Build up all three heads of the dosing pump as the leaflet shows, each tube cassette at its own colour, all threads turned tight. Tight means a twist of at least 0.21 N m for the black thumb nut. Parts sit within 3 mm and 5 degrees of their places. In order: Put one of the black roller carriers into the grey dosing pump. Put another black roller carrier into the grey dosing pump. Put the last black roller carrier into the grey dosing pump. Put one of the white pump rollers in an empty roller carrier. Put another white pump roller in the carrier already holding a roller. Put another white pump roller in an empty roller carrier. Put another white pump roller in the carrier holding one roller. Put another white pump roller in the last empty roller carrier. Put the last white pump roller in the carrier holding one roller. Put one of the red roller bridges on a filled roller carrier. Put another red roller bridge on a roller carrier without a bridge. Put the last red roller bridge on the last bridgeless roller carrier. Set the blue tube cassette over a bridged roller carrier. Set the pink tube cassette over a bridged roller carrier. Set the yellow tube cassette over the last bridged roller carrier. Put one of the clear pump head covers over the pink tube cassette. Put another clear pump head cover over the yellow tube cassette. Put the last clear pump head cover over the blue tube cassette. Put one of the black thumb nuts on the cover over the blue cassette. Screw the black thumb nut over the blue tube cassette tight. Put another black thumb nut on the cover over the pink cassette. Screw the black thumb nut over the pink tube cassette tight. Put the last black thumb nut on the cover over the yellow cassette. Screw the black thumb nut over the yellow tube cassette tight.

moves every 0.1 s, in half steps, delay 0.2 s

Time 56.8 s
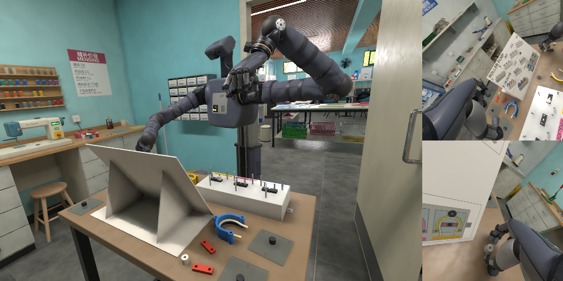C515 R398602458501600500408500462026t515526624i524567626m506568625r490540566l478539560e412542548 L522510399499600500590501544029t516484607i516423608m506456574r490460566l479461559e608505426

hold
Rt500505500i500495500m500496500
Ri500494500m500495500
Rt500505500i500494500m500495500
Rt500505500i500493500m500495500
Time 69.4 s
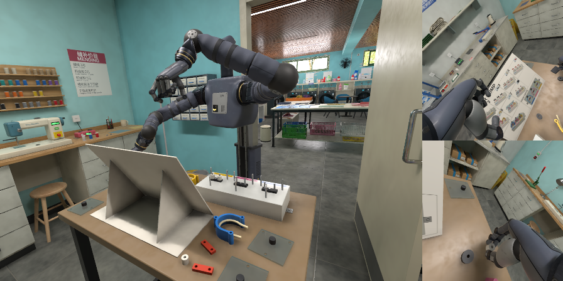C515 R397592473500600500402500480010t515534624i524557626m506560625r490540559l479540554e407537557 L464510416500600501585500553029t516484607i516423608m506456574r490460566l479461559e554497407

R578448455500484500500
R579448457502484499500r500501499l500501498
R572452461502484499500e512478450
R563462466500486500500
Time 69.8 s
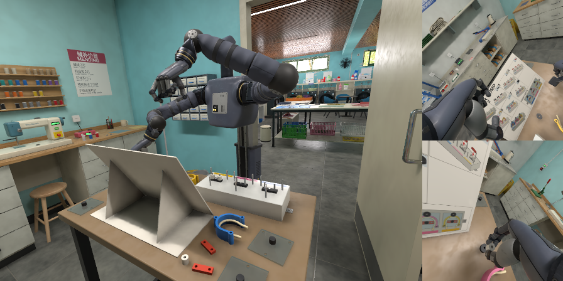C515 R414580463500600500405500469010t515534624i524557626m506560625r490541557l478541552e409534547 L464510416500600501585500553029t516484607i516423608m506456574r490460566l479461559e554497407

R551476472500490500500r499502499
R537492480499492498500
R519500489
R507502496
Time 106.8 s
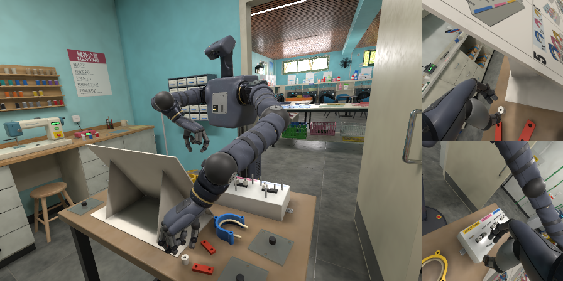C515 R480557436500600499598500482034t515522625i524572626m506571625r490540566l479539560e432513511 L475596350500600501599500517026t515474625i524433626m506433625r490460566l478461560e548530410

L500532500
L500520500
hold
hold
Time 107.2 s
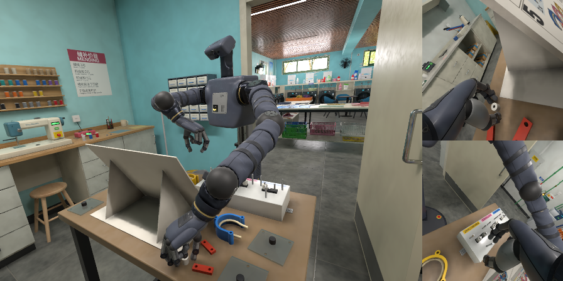C515 R480557436500600499598500482034t515522625i524572626m506571625r490540566l479539560e432513511 L475602350500600501598500517026t515474625i524433626m506433625r490460566l478461560e545533411

Lt500494500i500505500m500504500
Lt500493500m500505500
Li500506500m500505500
L500504500t500493500i500506500m500505500
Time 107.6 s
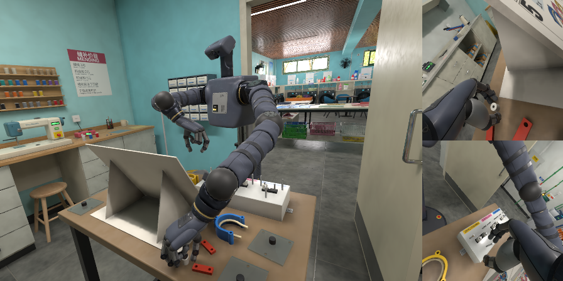C515 R480557436500600499598500482034t515522625i524572626m506571625r490540566l479539560e432513511 L475602350500600501598500517021t515471625i524436626m506436625r490460566l478461560e545533411

Lt500494500i500506500m500505500
Lt500493499i500506500m500505500
Lt500496499i500502500m500501500
Lt501491497i499503498m500502498r500500499l501500499
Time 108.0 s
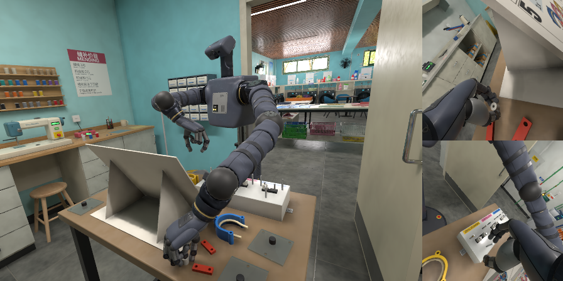C515 R480557436500600499598500482034t515522625i524572626m506571625r490540566l479539560e432513511 L475602350500600500598500518012t515468626i524442626m507441626r490460566l478461560e545533411

Lt501486496i499504498m500504498r500500497l501500497
L500504500t502484495i499506497m499506497
L500502500i499506498r500500497l501500497
L500492500t502486496r500500497l501500497
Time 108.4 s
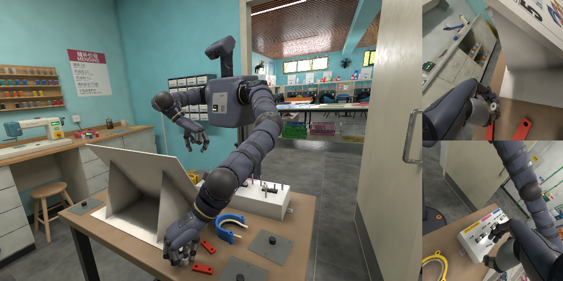C515 R480557436500600499598500482034t515522625i524572626m506571625r490540566l479539560e432513511 L475602350500600501598500517010t515466625i524442625m506440625r490460563l479461557e545533411

L500478500500498500500
L503454501500488500500i498507498r500500497l500500498
L508436502500478500500r500500497l500500498e557460487
L524422507500470500500e577448487
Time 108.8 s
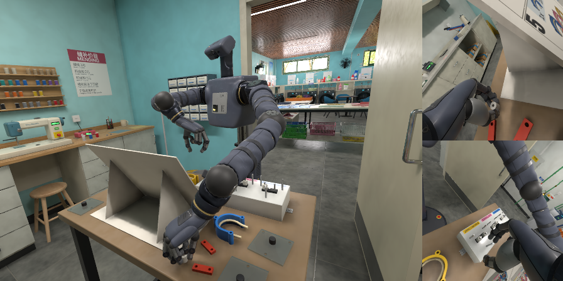C515 R480557435500600500598500482034t515522625i524572626m506571625r490540566l479539560e432513511 L475597350501600501598499521008t514465625i524442626m506441625r490460561l479461555e549531410

L542418514500466500500t502488496i498508497r500499498l500499498e592444493
L562428521501464502500
L578444526501462502500
L589462529501462502500r500499499l500499499
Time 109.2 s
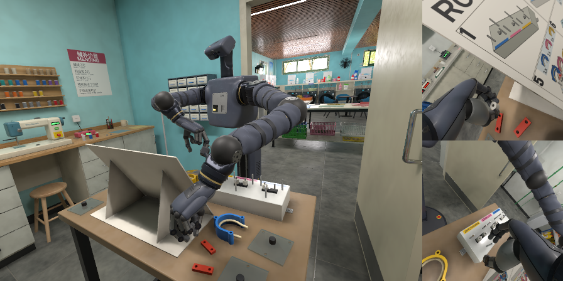C515 R480557436500600500598500482034t515522625i524572626m506571625r490540566l479539560e432513511 L486580353500600500588500547009t514465624i524442625m506441625r490459558l479460552e568520408

L592476532502462499500
L594488538502462499500
L591490542502462499500r499499499l500499499
L589492547503462501500
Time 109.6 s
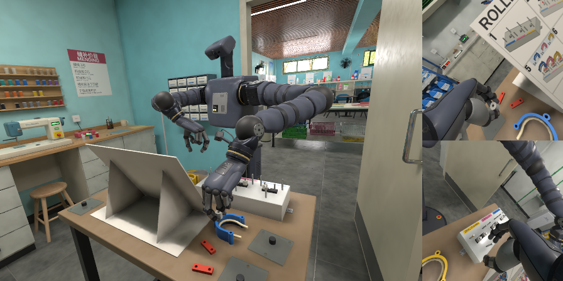C515 R480557436500600500598500482034t515522625i524572626m506571625r490540566l479539560e432513511 L506575360500600500572500570009t514465624i524442625m506441625r490459557l478459552e590513415

L586490553503462501500
L582492562502462499500
L576492568500462500500
L570492574502462499500
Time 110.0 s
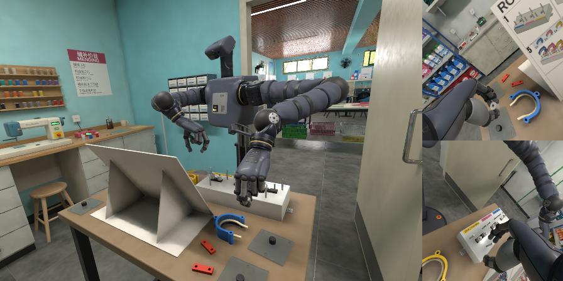C515 R480557436500600500598500482034t515522625i524572626m506571625r490540566l479539560e432513511 L522573370499600500552500585009t514465624i524442625m506441625r490458556l478458551e607507425

L565492578502462499500e547478549
L560492581502462499500e543482549
L557492580502464499500e538482548
L553498576502466499500e530486543
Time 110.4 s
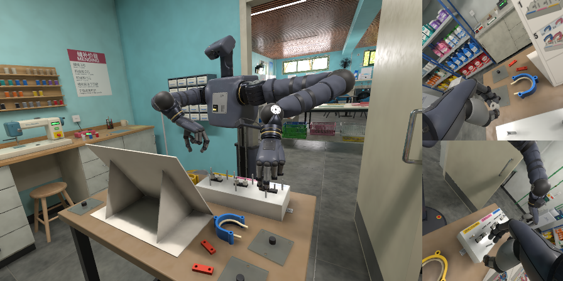C515 R480557436500600500598500482034t515522625i524572626m506571625r490540566l479539560e432512511 L538571389499600500523500597008t514465624i524442625m506441625r490458556l478458551e618501436

L544502565502470499500
L532510546502478499500
L521514530502486499500t504488496r500499499
L509512513502492499500
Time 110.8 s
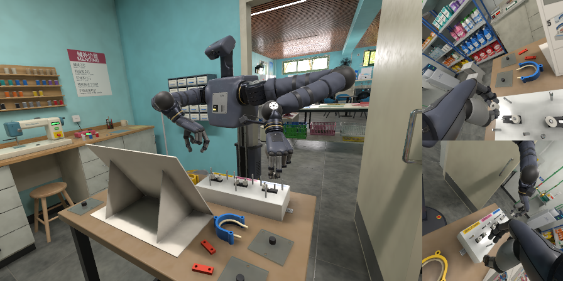C515 R480557436500600499598500482034t515522625i524572626m506571625r490540566l479539560e432513511 L546572401499600500505500600008t514465624i524442625m506441625r490458556l478458551e623498444

hold
hold
hold
L499508503
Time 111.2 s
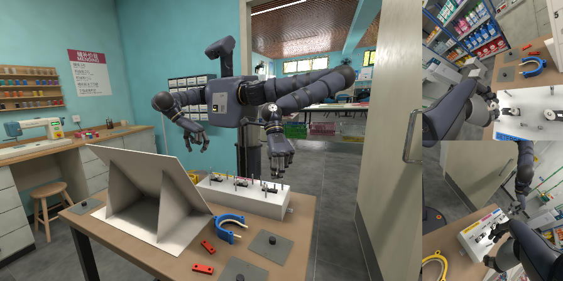C515 R480557435500600500598500482034t515522625i524572626m506571625r490540566l479539560e432513511 L548573402499600500501500600009t515465624i524442625m506441625r490457556l478458551e623498445

L500518504
L500522504
L500520500
L500516500
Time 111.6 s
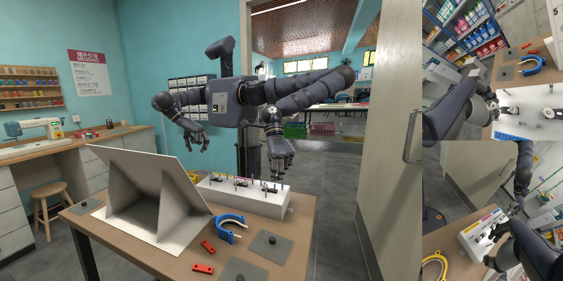C515 R480557436500600499598500482034t515522625i524572626m506571625r490540566l479539560e432513511 L548577403499600500501500600009t515465624i524442625m506441625r490457556l478458551e623499443

L500512500
L500512500
L500510500
L500506500
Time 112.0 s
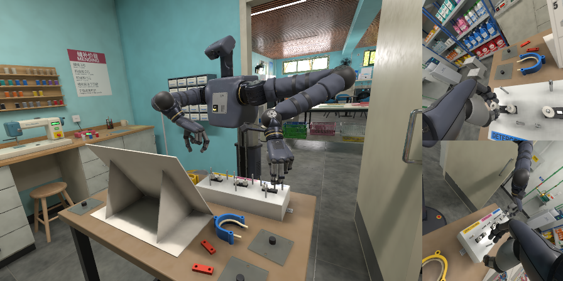C515 R480557436500600499598500482034t515522625i524572626m506571625r490540566l479539560e432513511 L548580403499600500501500600009t515465624i524442625m506441625r490457556l478458551e622499442

hold
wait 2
Rt500499500i499502500m500499500 Lt502488497i498509497
Rt500492501i498510502m499491494
Rt500480501i496522501m499476477
